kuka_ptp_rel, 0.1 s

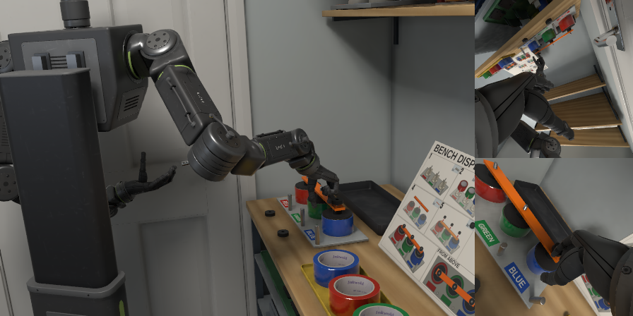R joints -49 30 39 115 26 -52 37, 238 -543 106, 0 -1 -100, 71 -70 0, 24, tips 12 12 105, 12 60 105, 5 37 62, -8 34 55, -18 32 50. L joints -21 10 -36 91 137 -60 57, 251 -72 204, 28 -39 88, -1 91 41, 81, tips 13 10 103, 18 -89 104, 3 -90 105, -11 -90 102, -24 -88 86. Torso joints 920. Base. Camera -1088 -736 607, 92 29 -27, 28 -96 -7

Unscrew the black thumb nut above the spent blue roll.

R: PTP_REL {A1 -0.28, A2 -0.01, A3 0.22, A4 -0.18, A5 0.31, A6 0.32, A7 -0.23}
R: GRIP(26.9)
R: SET_index({index_x -0.4, index_y 1.5, index_z 0.2})
